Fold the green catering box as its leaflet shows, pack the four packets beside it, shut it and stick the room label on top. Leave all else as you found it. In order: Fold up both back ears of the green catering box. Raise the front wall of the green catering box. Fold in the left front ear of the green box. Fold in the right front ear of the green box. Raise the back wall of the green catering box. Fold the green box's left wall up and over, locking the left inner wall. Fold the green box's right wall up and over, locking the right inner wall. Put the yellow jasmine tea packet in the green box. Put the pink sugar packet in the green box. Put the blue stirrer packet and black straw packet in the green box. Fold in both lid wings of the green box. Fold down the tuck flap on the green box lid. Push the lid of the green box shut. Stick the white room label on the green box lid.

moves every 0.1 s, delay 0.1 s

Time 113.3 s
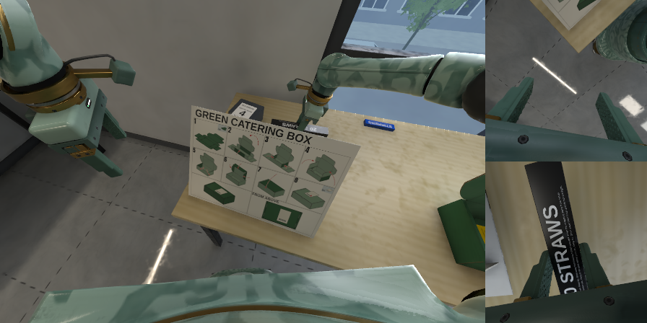C556 R544611363484599505524499597035e591535303 L432568301499600504531504405082e370535270

R464451479e494467498 L438491505502482502495
R463452478 L437494506502482502500
R463453478 L437496506502482503496
R462455478 L437497506502482503500
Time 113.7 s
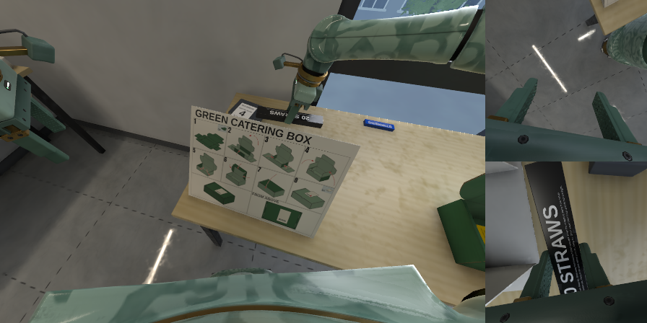C556 R529591354483598505524499597035e589521303 L405564304496600506554507416073e361534251

R460456477 L437497506503482503496
R458458475 L436498505503482503500
R457460474 L436499505502482503495
R455465473e470472496 L436498506501482503500
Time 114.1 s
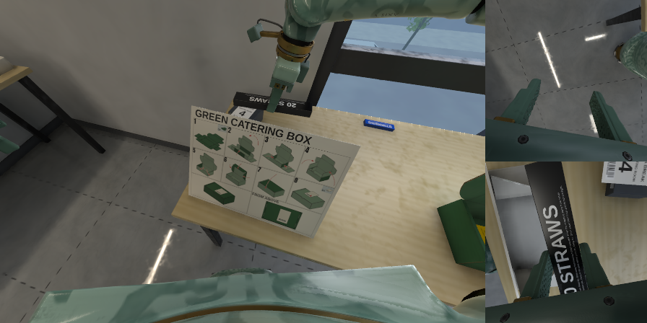C556 R512572344484599505524499597035e581509302 L378563307491599508574512434065e358535240

R453471472e467474495 L437496506501482503496
R451479470500500501500e464480496 L437495505502482503500
R449487469e463486497 L441494505502484504495
R448499469e459491498 L463496503501490503500
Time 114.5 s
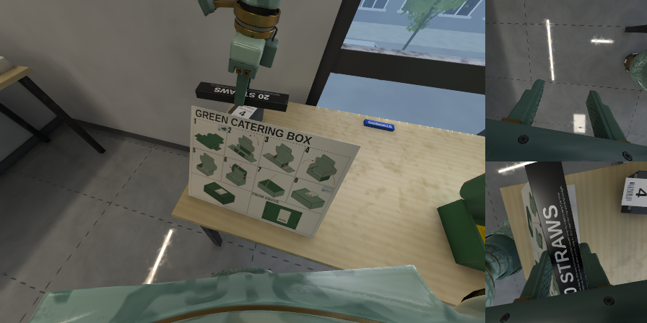C556 R492559332484599504524500597035e567498300 L351562309487599507589515457056e358535239

R452508471e460496498
R471508481 L499499500
hold
R501499500
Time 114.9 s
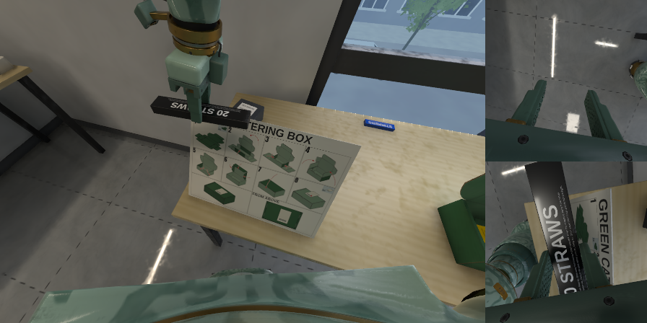C556 R473561320484599504524500597035e551495299 L341561310484599506592517465051e359535241

hold
hold
hold
L500500500
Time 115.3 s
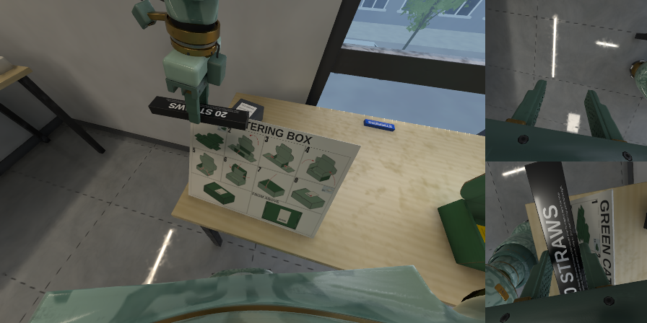C556 R473561320483599504524500597035e551495299 L341561310484598506592517465051e358535241

hold
hold
hold
B499499497
B497495490
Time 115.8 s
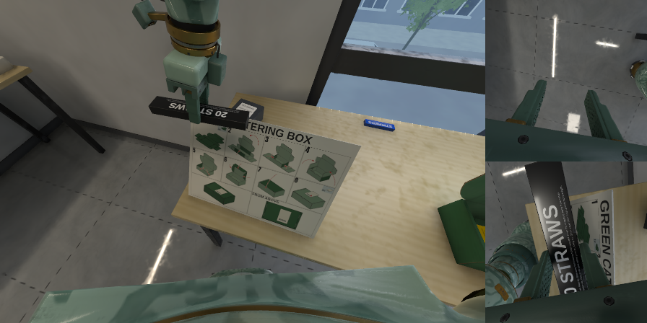C556 R473561320483599504524500597035e551495299 L341561310484598506592517465051e358535241

B494490478
B491485466
B488480456
B485476447
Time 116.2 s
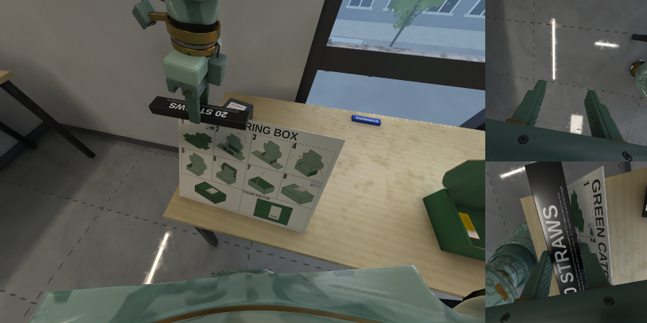C556 R473561320484599504524500597035e552495299 L341561310484599506592517465051e359535241

B482473439
B480471432
B479468427
B478467424
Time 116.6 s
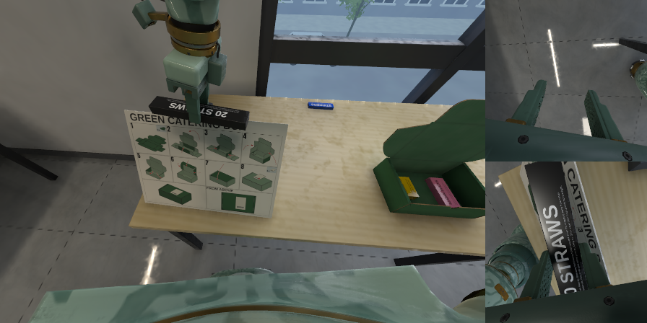C556 R473561320483599504524500597035e551495299 L341561310484599506592517465051e358535241

B477466422
B477466423
B478467425
B480470429
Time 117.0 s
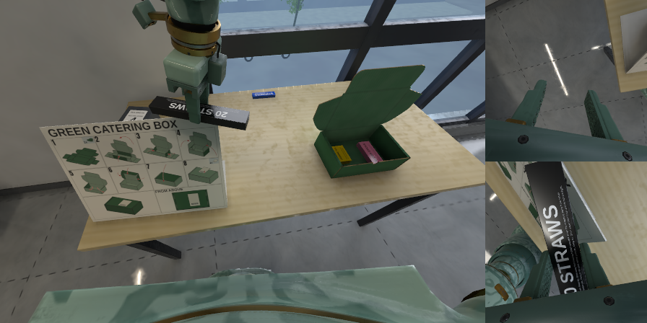C556 R473561320483599504524500597035e551495299 L341561310484598506592517465051e358535241

B481472435
B483475443
B486478451
B490483461
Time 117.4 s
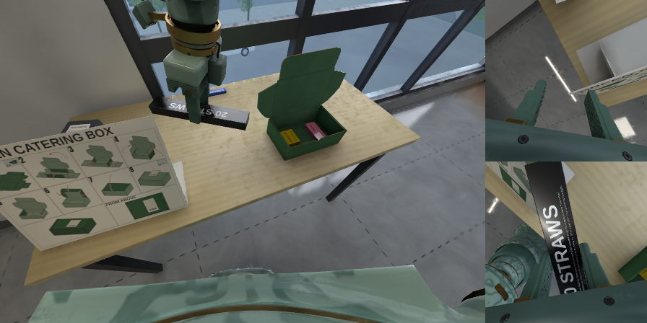C556 R473561320483598504524500597035e551495299 L341561310484598506592517465051e358535241

B493487472
B495492483
hold
B502500497
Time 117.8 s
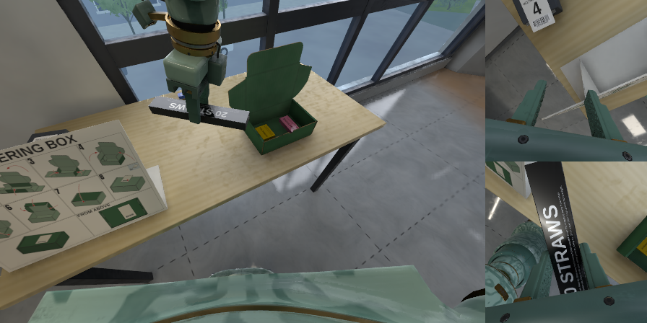C556 R473561320483598504524500597035e551495299 L341561310484598506592518465051e358535241

B505500494
B507500489
B509500485
B512499481
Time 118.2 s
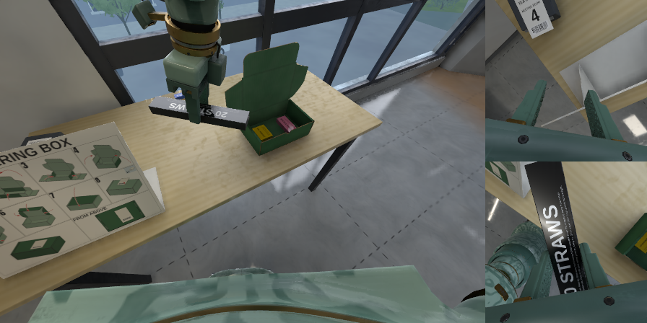C556 R473561320483599504524500597035e552495299 L341561310484598506592517465051e359535241

B514499478
B516499474
B518498470
B520498467
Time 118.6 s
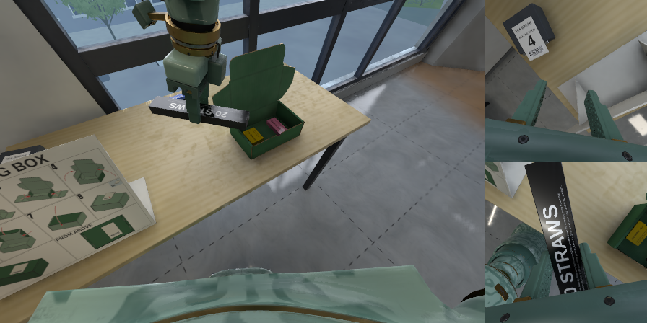C556 R473561320483599504524500597035e551495299 L341561310484598506592517465051e358535241

B521498465
B523498462
B525498460
L500499500 B526497458
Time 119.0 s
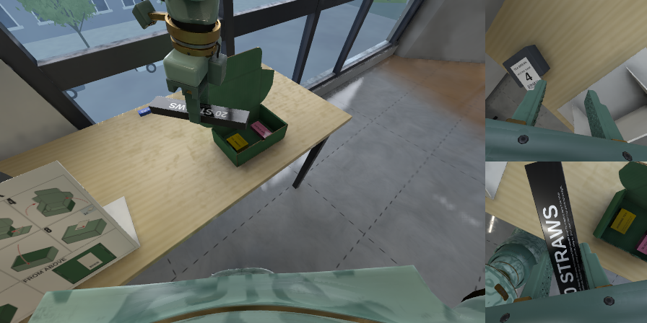C556 R473561320483599504524500597035e551495299 L341561310484598506592517465051e358535241

B526497456
B527497455
B528497455
B528497455
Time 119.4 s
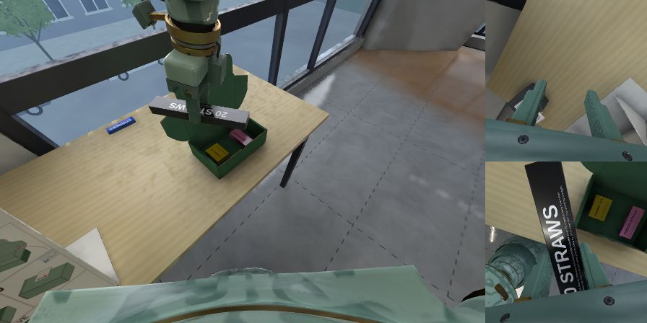C556 R473561320483599504524500597035e551495299 L341561310484598506592517465051e358535241

B528497455
B527497455
B527498455
B526498456
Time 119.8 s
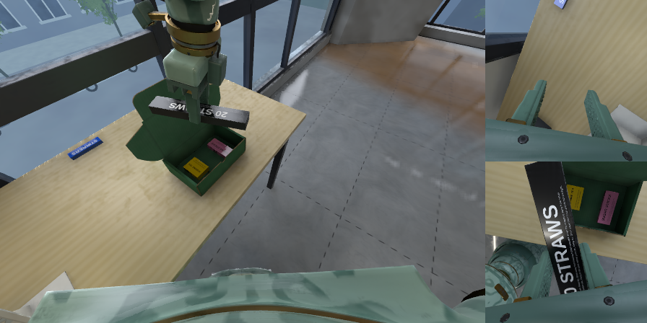C556 R473561320483599504524500597035e551495299 L341561310484598506592517465051e358535241

B525497459
B524497461
B523498463
B521498465
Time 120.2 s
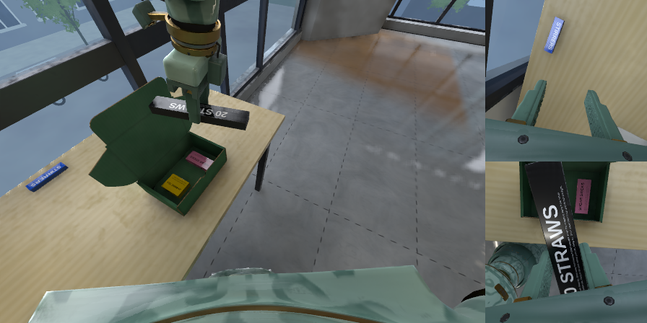C556 R473561320483599504524500597035e551495299 L341561310484598506592517465051e358535241

B520498468
B518499471
B515499475
B513499479
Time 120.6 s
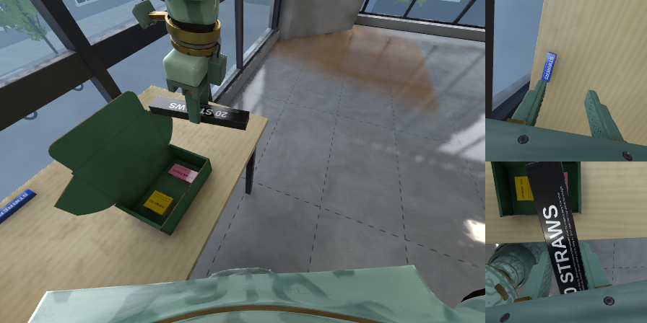C556 R473561320483599504524500597035e551495299 L341561310484598506592517465051e358535241

B511499482
B508499486
B506500490
B504500495
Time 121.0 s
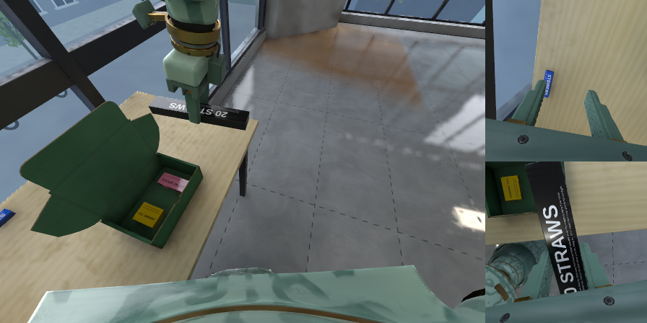C556 R473561320483599504524500597035e551495299 L341561310484598506592517465051e358535241

hold
hold
hold
hold
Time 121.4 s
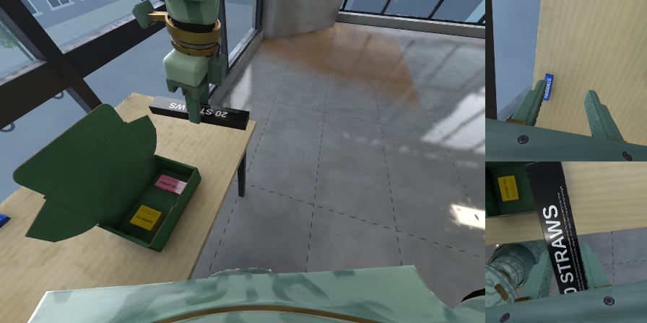C556 R473561320483599504524500597035e551495299 L341561310484598506592517465051e358535241

hold
L488518486
L475536472500500499500
L469542466
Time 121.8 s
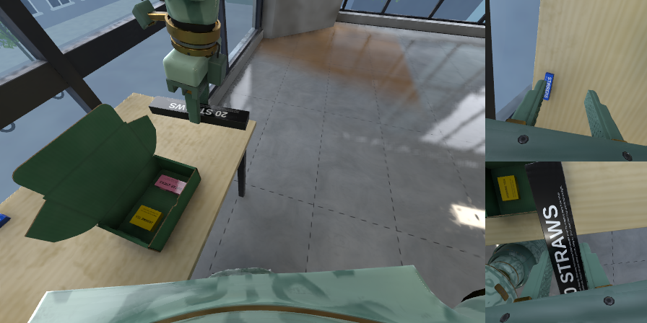C556 R473561320483598504524500597035e551495299 L337566306484598506592517465051e358536238

L470542466500500499500
L471542467499500499500
L471541468
L470541467500500499500
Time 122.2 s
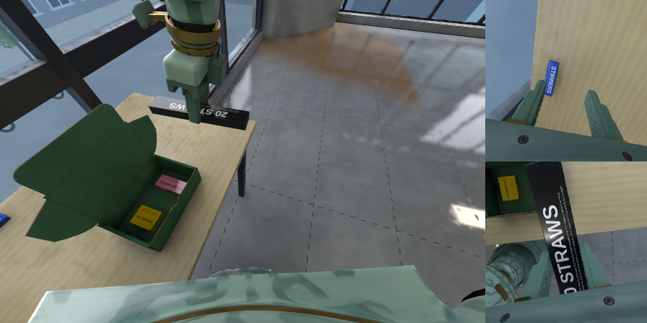C556 R473561320483598504524500597035e551495299 L324585292485599505592516465051e357535223

L470542467
L471541468500500499500e501503490
L472541468
L471541468
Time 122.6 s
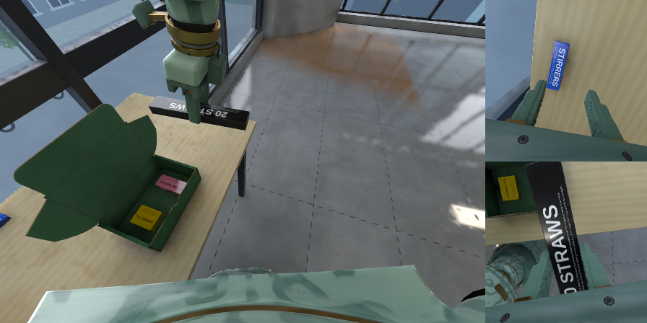C556 R473561320483598504524500597035e551495299 L311603278487599505592514465051e358535217

L472539470500501500500
L483523482
L495507494500500500500
hold
